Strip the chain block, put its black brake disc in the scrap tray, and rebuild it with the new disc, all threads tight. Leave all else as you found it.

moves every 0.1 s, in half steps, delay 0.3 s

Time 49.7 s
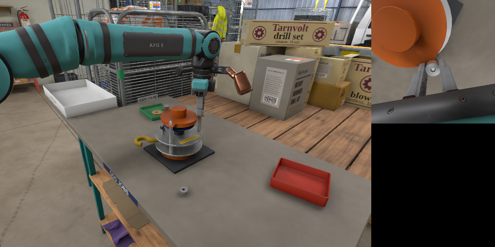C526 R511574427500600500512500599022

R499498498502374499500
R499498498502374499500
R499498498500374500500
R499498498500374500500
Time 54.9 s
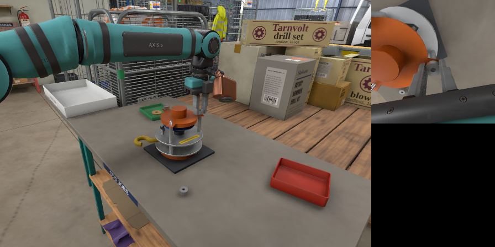C526 R511573427500600500582500557022

R499498498500374500500
R499498498500374500500
R499498498500374500500
R499498498500374500500
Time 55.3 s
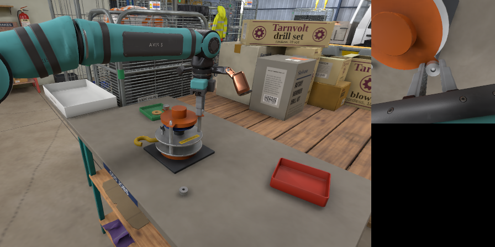C526 R511573427500600500522500598022

R499498498500374500500
R499498498500374500500
R499498498500374500500
R499498498500374500500
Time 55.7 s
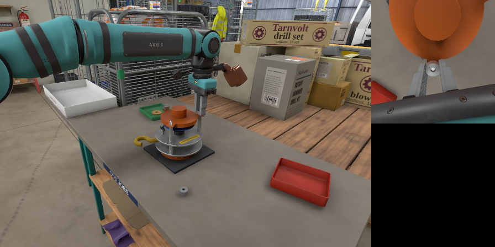C526 R511573427500600500445500583022

R499498498500374500500
R499498498500374500500
R499498498500374500500
R499498498500374500500
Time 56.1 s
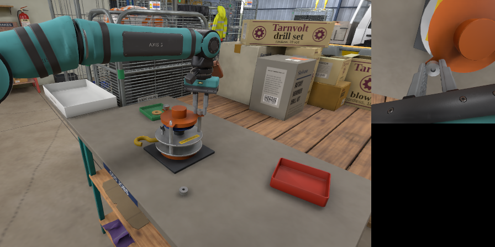C526 R511573427500600500402500518022

R499498498500374500500
R497498500500374500500
R497496500500374500500
R497496500500374500500
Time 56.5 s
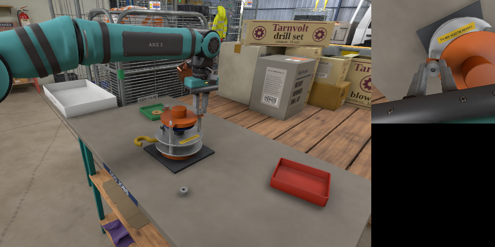C526 R511573427500600500419500441022

R499494498500374500500
R499494498500374500500
R499492498500380500500
R499492498500418500500
